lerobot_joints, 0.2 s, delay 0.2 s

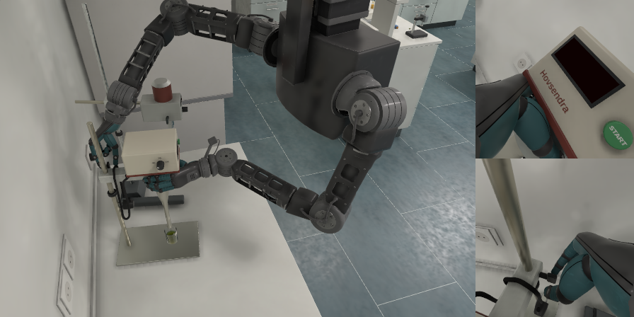R joints 104 53 -124 97 -107 36 -93, 619 -239 371, -1 46 -89, 92 -35 -20, 11, tips 15 28 125, 15 65 126, 6 44 75, -10 40 66. L joints 10 4 -59 98 114 49 -18, 495 -142 371, 64 -76 -8, -77 -64 0, 96, tips 5 11 122, 17 -105 124, 2 -99 125, -14 -101 121. Torso joints 689. Base. Camera 669 747 1138, -35 -68 -64, -88 47 -1
{"right_j1.pos": 103.8, "right_j2.pos": 52.6, "right_j3.pos": -124.1, "right_j4.pos": 96.6, "right_j5.pos": -106.6, "right_j6.pos": 36.4, "right_j7.pos": -93.3, "right_grip.pos": 11, "right_thumb_x.pos": 14.7, "right_thumb_y.pos": 28.4, "right_thumb_z.pos": 124.8, "right_index_x.pos": 15.2, "right_index_y.pos": 65.2, "right_index_z.pos": 125.7, "right_middle_x.pos": 6.3, "right_middle_y.pos": 43.6, "right_middle_z.pos": 74.7, "right_ring_x.pos": -9.9, "right_ring_y.pos": 40.0, "right_ring_z.pos": 66.3, "left_j1.pos": 10.3, "left_j2.pos": 3.8, "left_j3.pos": -59.3, "left_j4.pos": 97.5, "left_j5.pos": 114.0, "left_j6.pos": 49.3, "left_j7.pos": -18.2, "left_grip.pos": 100, "left_thumb_x.pos": 5.0, "left_thumb_y.pos": 11.0, "left_thumb_z.pos": 121.7, "left_index_x.pos": 16.7, "left_index_y.pos": -105.3, "left_index_z.pos": 123.7, "left_middle_x.pos": 2.4, "left_middle_y.pos": -99.1, "left_middle_z.pos": 125.5, "left_ring_x.pos": -13.8, "left_ring_y.pos": -100.7, "left_ring_z.pos": 121.3, "t1.pos": 689.4, "forward.pos": 0.0, "left.pos": 0.0, "turn_left.pos": 0.0}

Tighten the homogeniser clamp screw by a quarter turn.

{"right_j1.pos": 103.1, "right_j2.pos": 52.1, "right_j3.pos": -124.1, "right_j4.pos": 96.2, "right_j5.pos": -107.5, "right_j6.pos": 36.0, "right_j7.pos": -92.5, "right_grip.pos": 12, "right_thumb_x.pos": 14.6, "right_thumb_y.pos": 28.1, "right_thumb_z.pos": 124.8, "right_index_x.pos": 14.9, "right_index_y.pos": 65.6, "right_index_z.pos": 125.8, "right_middle_x.pos": 6.1, "right_middle_y.pos": 43.5, "right_middle_z.pos": 74.2, "right_ring_x.pos": -9.9, "right_ring_y.pos": 40.0, "right_ring_z.pos": 66.4, "left_j1.pos": 10.8, "left_j2.pos": 3.8, "left_j3.pos": -58.9, "left_j4.pos": 99.1, "left_j5.pos": 117.3, "left_j6.pos": 49.3, "left_j7.pos": -22.7, "left_grip.pos": 86, "left_thumb_x.pos": 15.8, "left_thumb_y.pos": -33.9, "left_thumb_z.pos": 125.4, "left_index_x.pos": 19.7, "left_index_y.pos": -81.0, "left_index_z.pos": 128.8, "left_middle_x.pos": 4.6, "left_middle_y.pos": -82.3, "left_middle_z.pos": 124.5, "left_ring_x.pos": -12.3, "left_ring_y.pos": -93.5, "left_ring_z.pos": 122.3, "t1.pos": 690.6, "forward.pos": 0.0, "left.pos": 0.0, "turn_left.pos": 0.0}
